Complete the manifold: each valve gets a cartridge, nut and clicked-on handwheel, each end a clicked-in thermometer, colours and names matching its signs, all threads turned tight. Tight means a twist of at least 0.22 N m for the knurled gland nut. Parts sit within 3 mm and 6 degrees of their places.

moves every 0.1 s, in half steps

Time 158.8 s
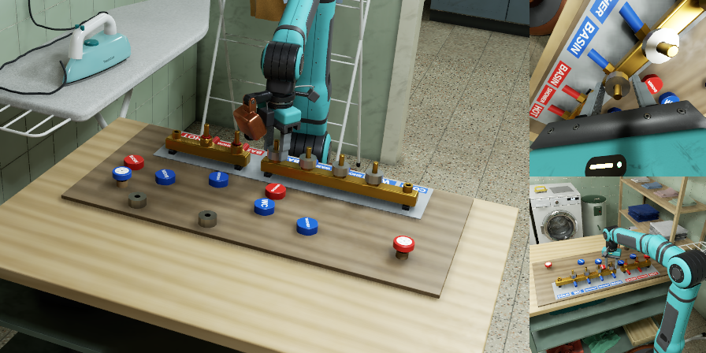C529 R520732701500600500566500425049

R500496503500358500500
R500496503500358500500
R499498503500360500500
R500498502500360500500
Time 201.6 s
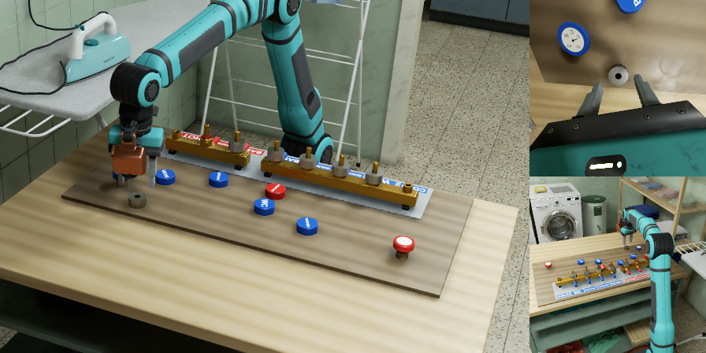C529 R443736662500600500600500494056

R502560500
R502546502
R500530502
R500514502
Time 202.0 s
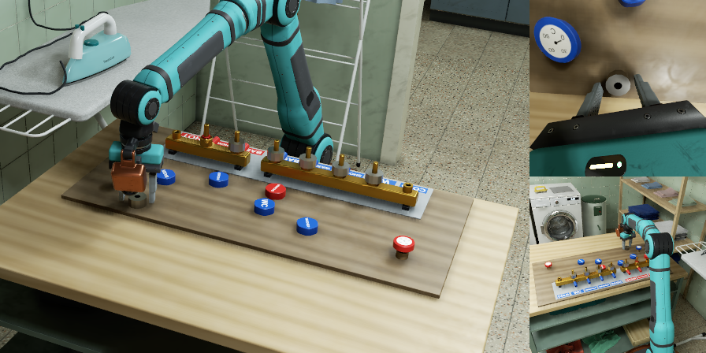C529 R443745662500600500600500494056

hold
hold
R502498502500500500460
R502498502500500500460
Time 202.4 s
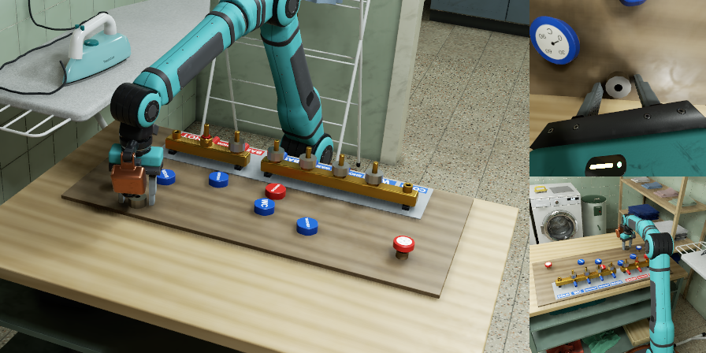C529 R443746662500600500600500494056

R502498502500500500460
R500496502500500500490
R500496502500500500490
R500496502500500500490
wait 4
R502470502500496500500
R504442506500486500500
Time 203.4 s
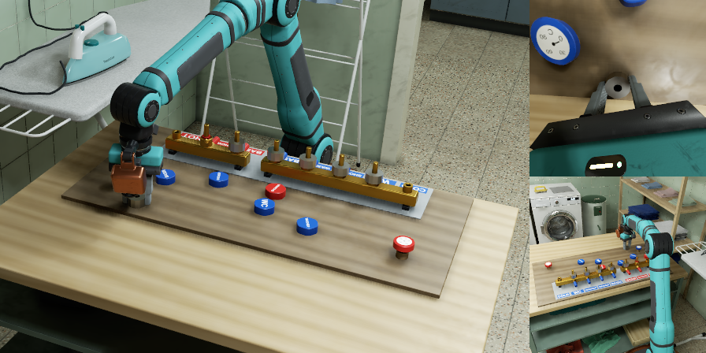C529 R443745662500600500600500494039

R513426519498460500500
R526428541500432500500
R543438569500406500500
R558444592500392500500
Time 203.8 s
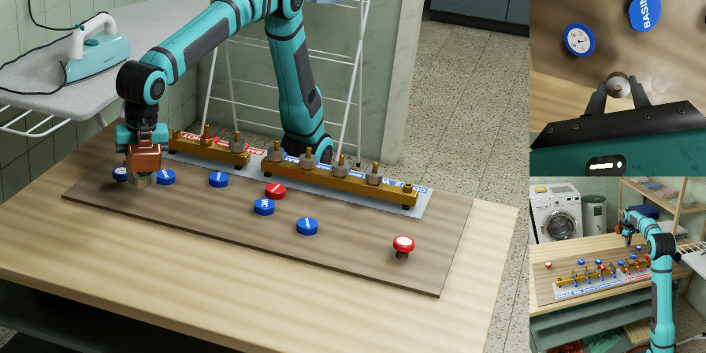C529 R447734667500600500596500527039

R567450608500382500500
R571452616500376500500
R571452614501372498500
R572452614501370499500
